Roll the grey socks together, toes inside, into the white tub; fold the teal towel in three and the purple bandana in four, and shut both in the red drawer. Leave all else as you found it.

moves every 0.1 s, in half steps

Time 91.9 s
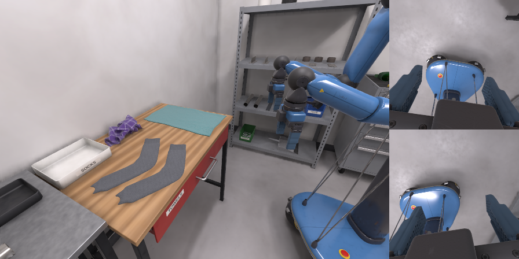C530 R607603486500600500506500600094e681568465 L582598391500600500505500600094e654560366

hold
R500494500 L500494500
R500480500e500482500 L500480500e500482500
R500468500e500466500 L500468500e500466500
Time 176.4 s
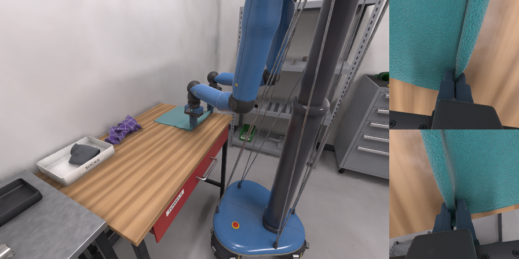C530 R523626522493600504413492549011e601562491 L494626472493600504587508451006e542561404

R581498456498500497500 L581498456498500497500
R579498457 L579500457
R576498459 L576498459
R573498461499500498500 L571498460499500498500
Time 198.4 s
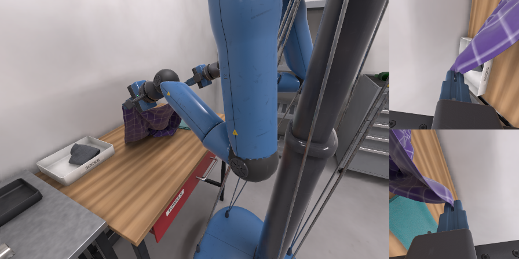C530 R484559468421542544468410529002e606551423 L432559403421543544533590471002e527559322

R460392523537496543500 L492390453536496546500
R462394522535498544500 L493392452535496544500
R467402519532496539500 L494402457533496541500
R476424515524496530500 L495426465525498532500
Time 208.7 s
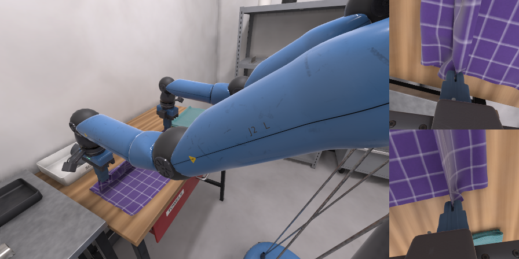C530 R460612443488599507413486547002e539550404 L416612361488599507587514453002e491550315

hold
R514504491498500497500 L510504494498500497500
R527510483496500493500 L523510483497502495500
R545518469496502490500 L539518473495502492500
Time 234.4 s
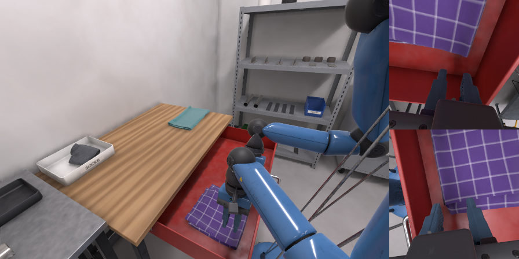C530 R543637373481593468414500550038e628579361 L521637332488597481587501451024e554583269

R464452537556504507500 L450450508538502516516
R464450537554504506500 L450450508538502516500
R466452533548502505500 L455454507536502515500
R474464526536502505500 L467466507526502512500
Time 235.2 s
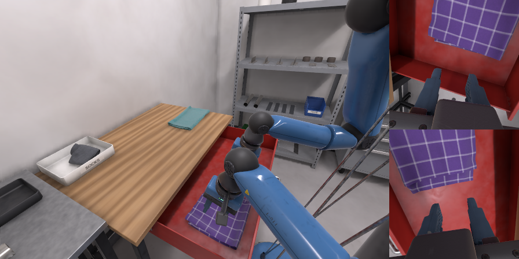C530 R534624382475596513416472546041e628580371 L509624334476596513585528454040e562581258

hold
hold
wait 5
R488496510 L486494509500500500503
R471488525499500498504 L468488520500500500505
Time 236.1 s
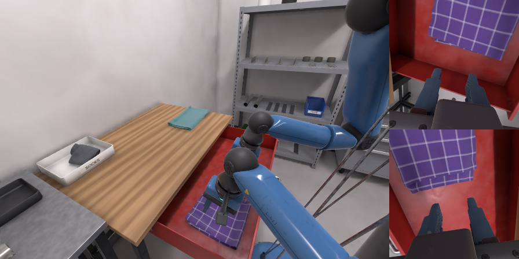C530 R533624382475596513416472546041e627581371 L508624335476596513585528454040e561581260

R448480545 L445480537499500498500
R429474559501500497506 L428474550499500498507
R418470569 L414470559499500498500
R414468573499500498500 L408468561498498497500
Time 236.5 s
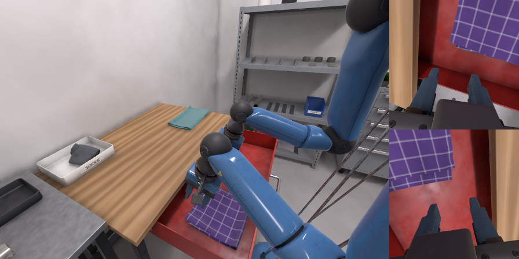C530 R520619394477597512415474546047e608584371 L493619345477596512585526454047e552584276

R414466573498500497500 L408466561
R414464573498498497504 L411464561499500498504
R414464573 L411464561499500498500
R416466572501500497500 L410464559499498498500
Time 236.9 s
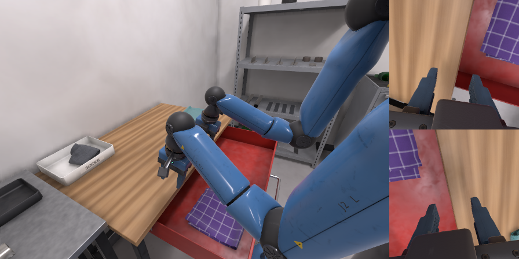C530 R501611411479597510414477545051e584582379 L473611359479597511586524454051e535580296

R413466572 L411466561499498498500
R414466573499500498503 L411466561499500498503
R419468570 L413466557
R426470563500498500500 L422470552500498500500
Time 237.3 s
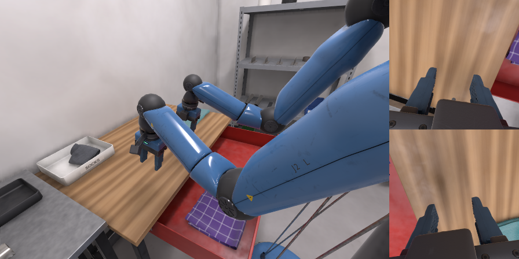C530 R482604427481598509413479546054e562572390 L453604373481598510587521455054e518570312

R445476547 L442476539
R464482530500500500500 L462484526502500499500
R484492512 L483492511
R495496503 L497496502
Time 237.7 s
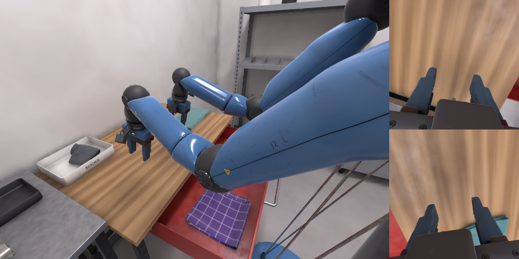C530 R473601435482598509413480545054e553565396 L444601379482598510587520455054e510563319

hold
hold
hold
B501496500
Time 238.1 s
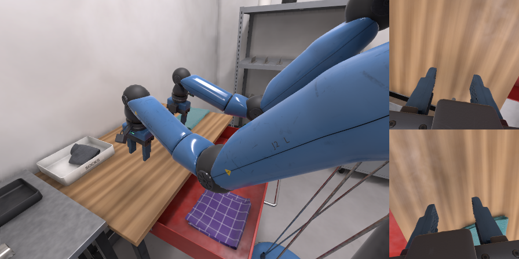C530 R473601435482598509413479545054e553565396 L444601379482598510587521455054e510563319

B501488500
B500480500
L504498507498500501500 B500472499
R506500506 B501465499
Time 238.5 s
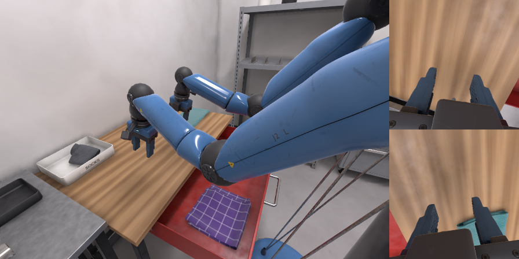C530 R477601442482598510413479545054e557566403 L447601386482598510587521455054e513563326

L503498505 B501458499
B501453499
B502447500
B502444500
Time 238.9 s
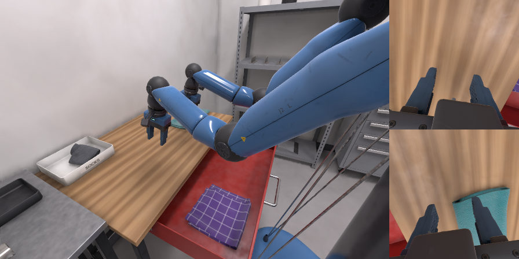C530 R486601461482598509413479545054e566566422 L457601405482598510587521455054e523563344

B502441499
B502439499
B502437499
B501437499
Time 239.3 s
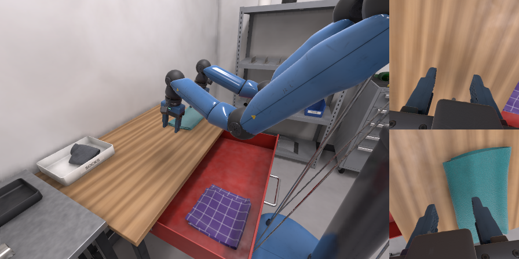C530 R499601485482598509413479546054e579566445 L470601429481598510587521455054e535563368

B501438499
B501441499
B502445499
B502450499
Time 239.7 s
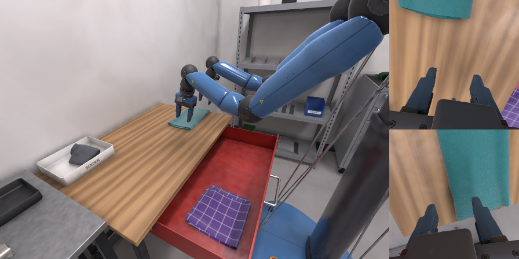C530 R512601509481598509414479546054e591566469 L482600453481598510586521454054e547563392

B501455499
B501460499
B501467500
B501475500
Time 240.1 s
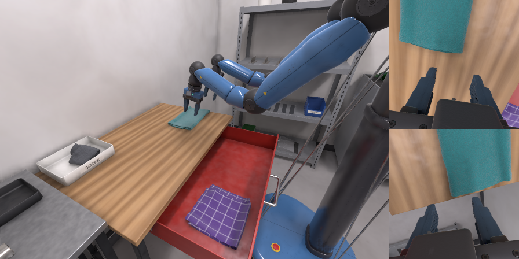C530 R520601525481598509414479546054e599566485 L490601469481598510586521454054e555563408

B500483499
B500491499
hold
hold
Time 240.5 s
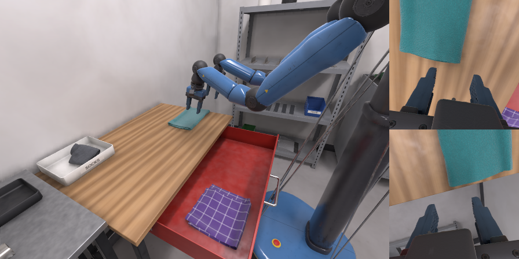C530 R523601529481598509414479546054e602566489 L493601474481598510586521454054e557563412

hold
hold
hold
hold
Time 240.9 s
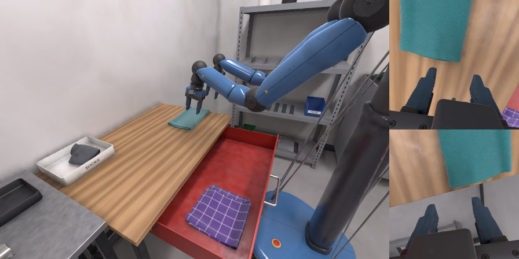C530 R522601529482598510414479546054e602566489 L492601473482598510586521454054e557563412

hold
hold
hold
R493516497 L497516502
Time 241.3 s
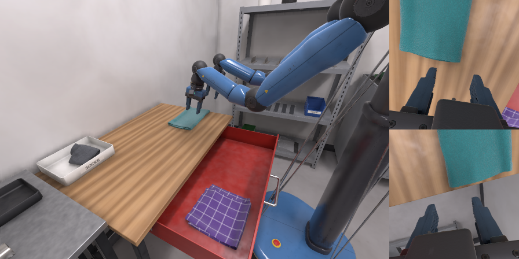C530 R522601529482598510414479546054e602566489 L492601473482598510586521454054e557563412

R486534497501500502500 L494534509501500502500
R478554495501498502500 L491554513501498502500
R471568492502498503500 L488570515501498502500
R467574493502498503500 L484576515502498503500
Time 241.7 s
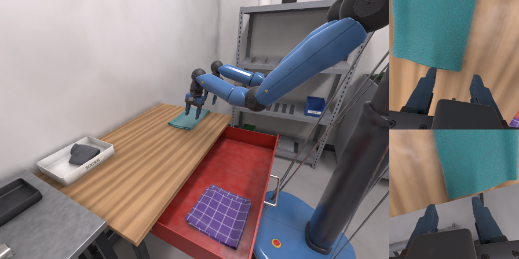C530 R518612528480598510414478545054e601565488 L491612476481598510587522455054e557562413

R469574491502498503500 L485574514502498503500
R475562494502498503500 L489562512
R485550495 L493550507
R492532498 L498534504501500502500
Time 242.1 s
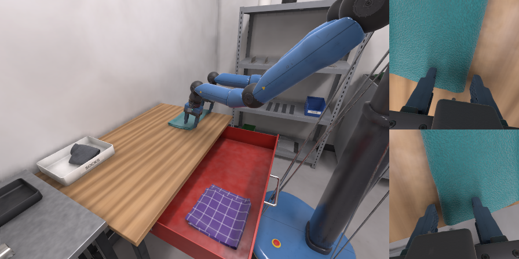C530 R512626527479597511413476544054e598563488 L488626478480597511587523456054e555559415

R497518499 L498518501
R500508500 L500506500
hold
hold
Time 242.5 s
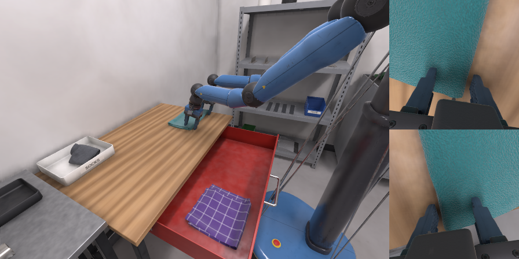C530 R512628527478597511414475544053e597562488 L488628479479597511587524456053e555559415

R502504499500500500492 L500506500500500500492
hold
hold
R498504501
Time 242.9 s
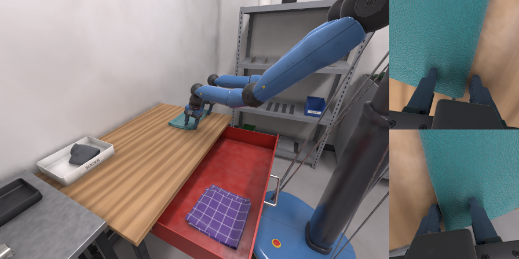C530 R512628526478597511414475544045e597563488 L488628479479597511587524456045e555559415

hold
hold
R498504501500500500490 L498504501500500500490
R495504503 L495504503
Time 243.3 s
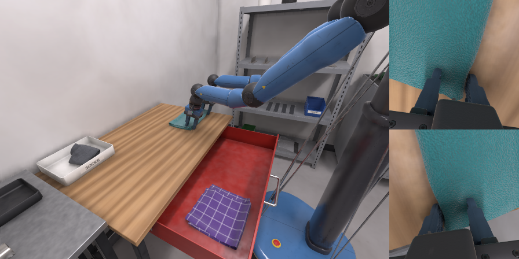C530 R512629526478597511414476544036e597563488 L488629479479597511587524456036e555559415

R493502504500500500492 L492502503500500500492
R492502505 L492502503
R493502504500500500492 L492502503500500500492
R492502503 L490502504
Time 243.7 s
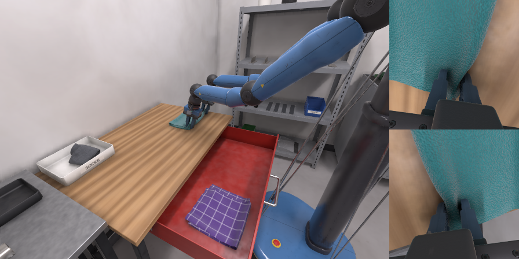C530 R510629527478597511414475544021e596561489 L486629479478597511586524456021e553557416

R493504504499500498490 L490504504500500500490
R492504505 L490504504
R492506505500500500493 L490506504500500500493
R489506505500500500493 L490508504500500500493
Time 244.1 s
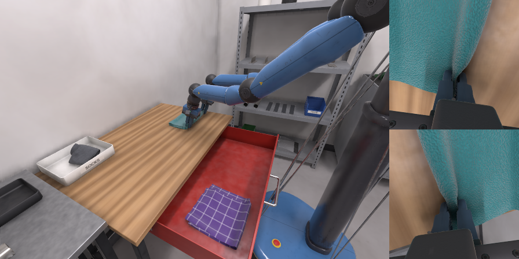C530 R509628528478597511414475544013e594559490 L484628480478597512586525456008e552555418

R490506506499500498493 L492510503
R490506506499500498493 L490510504
R490508506500500500493 L489508505
L492508503
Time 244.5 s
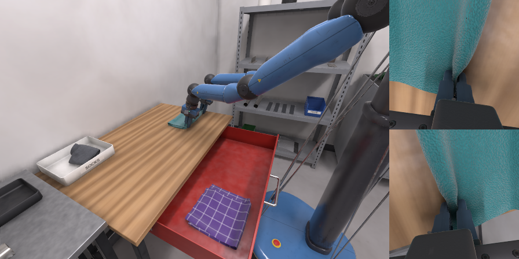C530 R507628529478597511414475544013e591556491 L483628481478597512586525456008e550552419

R497508502
hold
hold
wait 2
R504500500 L502502499
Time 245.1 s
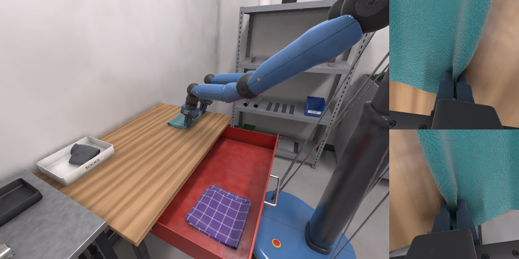C530 R507628529477597511414475544013e591556491 L483628481478597512586525456008e549552420

R510492494 L510494494
R522484479 L522484479
R535478461501500497500 L532476461499500498500
R545482441 L541480441
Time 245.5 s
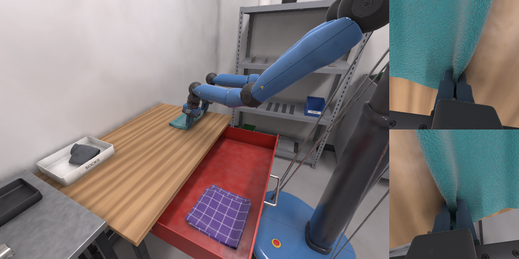C530 R510626525478597511414476544012e597563487 L486626477479597511586524456008e555560414

R549488424499502498500 L546488423
R550494414 L548496415499502498500
R549498412 L547500413
R549502412498502497500 L545502415498502497500
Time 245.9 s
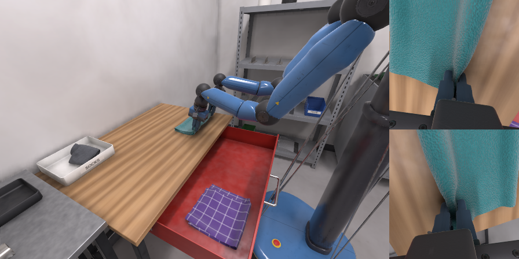C530 R521624507479597511414476545012e609573477 L496624460479597511586524455008e567573399

R550502414 L547500413
R550500414 L547500413
R550500411499502498500 L549500412499502498500
R553504415498502497500 L551504416498502497500
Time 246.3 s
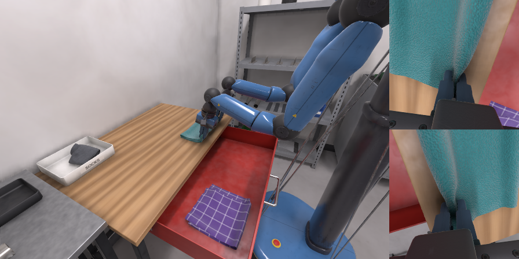C530 R531624488480597511414477546012e621579469 L506624441481598511586522454008e579581386

R555510423 L552510422
R560520434498500497500 L558522435498500497500
R566530444497500495500 L565532445497502495500
R569540452497500495500 L567540453
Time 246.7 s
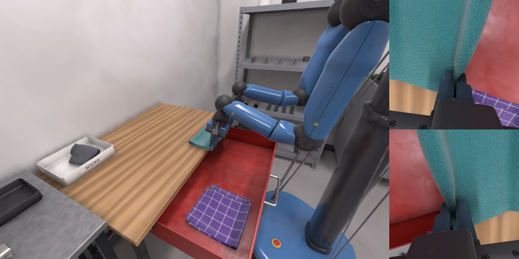C530 R544628473483598510414480547012e633582465 L518628426483598510586519453008e593584374

R568548457497500495500 L565546457498500497500
R560556464497500495500 L560554464497500495500
R553560469497500495500 L555560467497500495500
R550562471 L551562472497500495500
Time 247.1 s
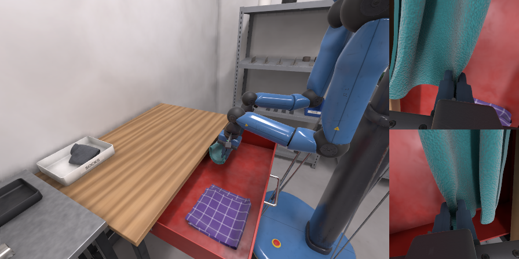C530 R558640464486599508413484547012e645584464 L532640417486599508586516452008e604584366

R549560473498500497500 L549560473497500495500
R554552473497500495500 L553552471497500495500
R556542472496500493500 L557542471497500495500
R557534471496500493500 L557534471497500495500
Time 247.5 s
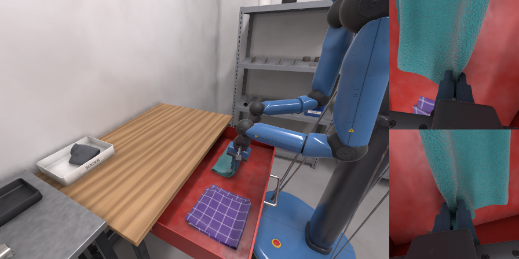C530 R569652458490599506413488548012e654584465 L543652411490599506587512452008e612582360

R556528469496500493500 L556530469496500493500
R551522472495500492500 L551522472496500490500
R544516477495500492500 L544514477496500490500
R533508484496500493500 L531508482
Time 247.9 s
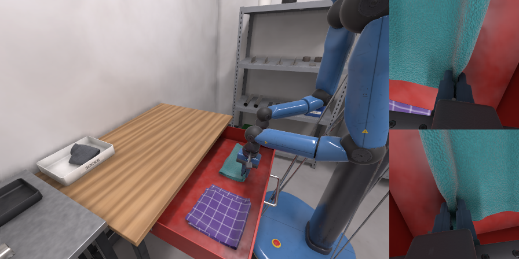C530 R580657452495600503412494548012e660583466 L554657405495600503588505452008e618580355

R521504489497500495512 L523504488498500497516
R515502493 L515502493498500497500
R511500495498500497536 L511500495498500497540
R510498494498500497500 L508498495498500497500
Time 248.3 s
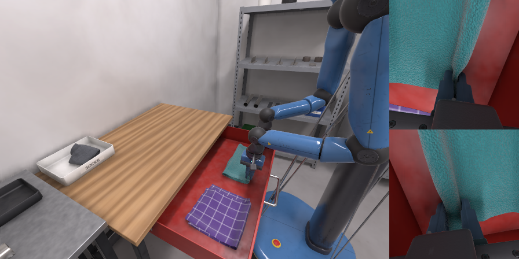C530 R584657450497600501412497548030e662583467 L558657403498600502588503452008e620580353

R510494494498500497520 L508494495498500497540
R507478496498500497500 L510478496498500497528
R503458498 L506458498
R503446498 L502446499
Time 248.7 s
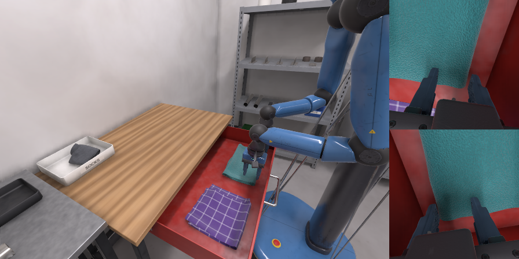C530 R585652449499600500412499548050e663583467 L560652402499600500588501452048e621579352

R502444499 L499444498
R500454507 L495454496500500500500
R498460515504500502500 L486462492502500503500
R497448528504500507500 L475448487504500507500
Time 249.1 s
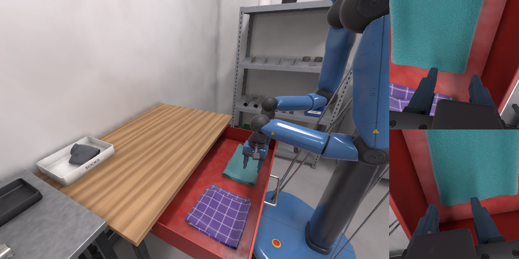C530 R585642450498600501412498548050e664583467 L558642401498600501588502452050e622579352

R496430538506500510500 L468428483505500508500
R495420541507500512500 L464420480505500511500
R494422539506500510500 L463422483505500511500
R496440531505500508500 L471440488504500510500
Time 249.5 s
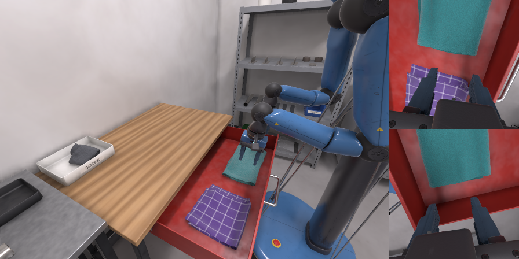C530 R585625459490599505413489548050e668582467 L551625397491599506587511452050e625578355

R497462521503500505500 L480462491502500506500
R498482511 L490482495
R498494504 L496494498501500502500
hold
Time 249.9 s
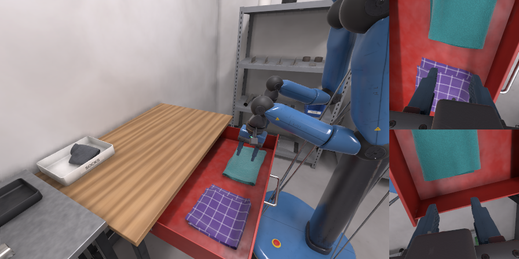C530 R584620462488599506413487548050e668582466 L548620396488599507587514452050e625579357

hold
L520506494499500498494
L542512488498500497488
L565518483498500497500
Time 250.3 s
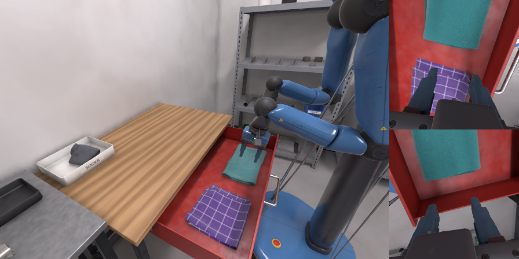C530 R584620462488599506413487548050e668582466 L552621395489599506587513452050e629577354

L580522478497500495482
L588524475497500495500
L590526474498500494496
L588528475498500494500
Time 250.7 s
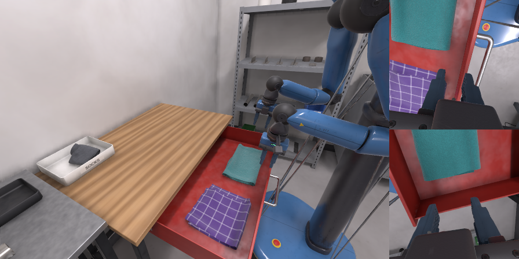C530 R584620462488599507413486548050e668582466 L571627389493600504587508452028e640568340

L580532478497500495500
L558550483498500497500
L536568489
L520574494
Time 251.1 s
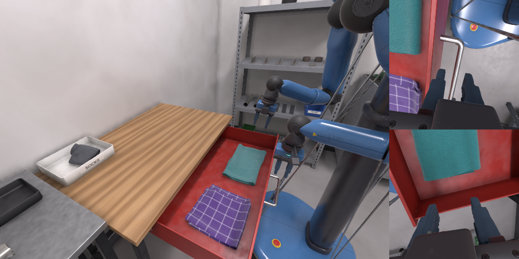C530 R584620462488599507413486548050e668582466 L584638385495600503588506452028e637561324

L508570497
L501560502
L499550503
L498540501
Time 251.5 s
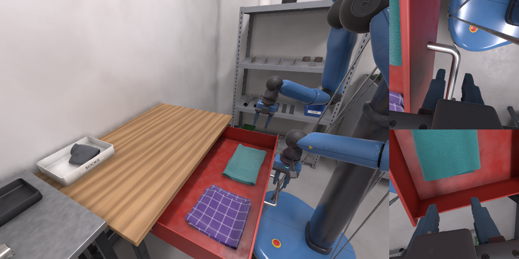C530 R584620462488599507413486548050e668582466 L585651385495600503588506452028e634563325

L498528501500500500486
L493514504
L484502508501500502481
L474498514503500505500
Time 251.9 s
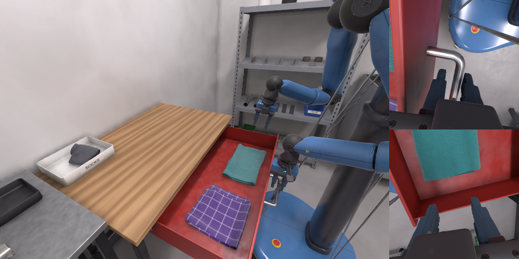C530 R584620462488599507413486548050e668582466 L583655386495600503588506452019e634565328

L457498522505500508500
L433498536509500514500
L412498548509502518500
L401498553510502520500
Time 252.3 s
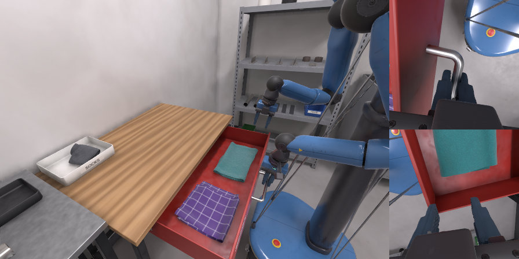C530 R584620462488599507413486548050e668582466 L571655392486599507587516453012e634570337

L398498555510502520500
L399498557510502520500
L399498557512502519500
L400498556513504520500
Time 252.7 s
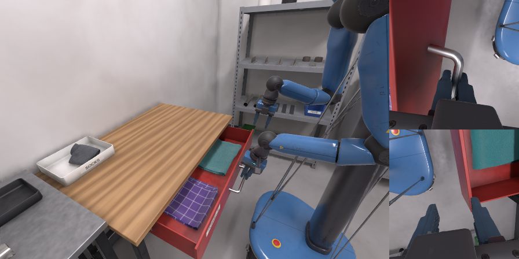C530 R584620462488599507413486548050e668582466 L549655404472595515584531456012e626577349

L402496555511504521500
L408496553509502518500
L415496549510502515500
L433496540509502514500
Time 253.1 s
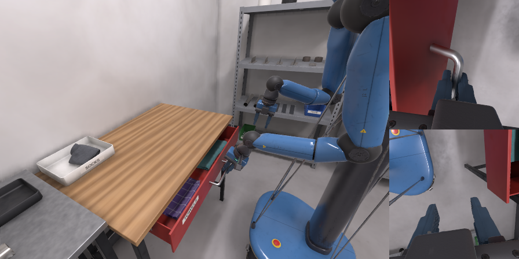C530 R584620462488599507413486548050e668582466 L529655415460589522579545458012e616581358

L451496531505502508500
L467496523503502505500
L478496518
L485496514
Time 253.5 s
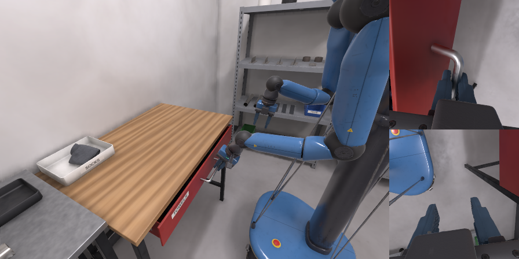C530 R584620462488599507413486548050e668582466 L521655419457587523577549459012e610583362

L489496512
L492496510
L496496509
L496496509
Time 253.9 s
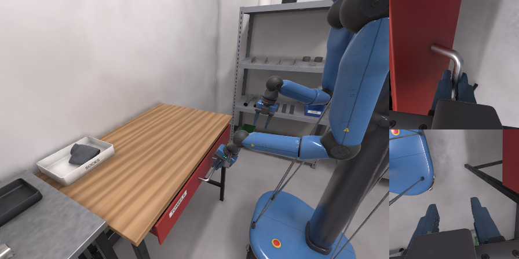C530 R584620462488599507413486548050e668582466 L519655420457587523577549459012e608583363

hold
L496496509
L496496509
L496496509
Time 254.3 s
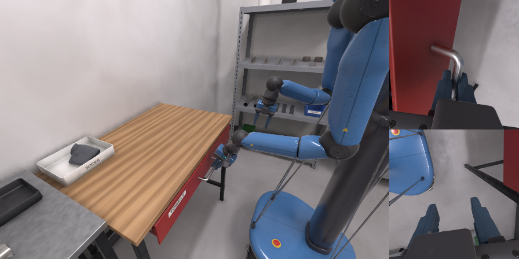C530 R584620462488599507413486548050e668582466 L518655421457587523577549459012e608583364

L496496509
hold
L498496508
L496496509
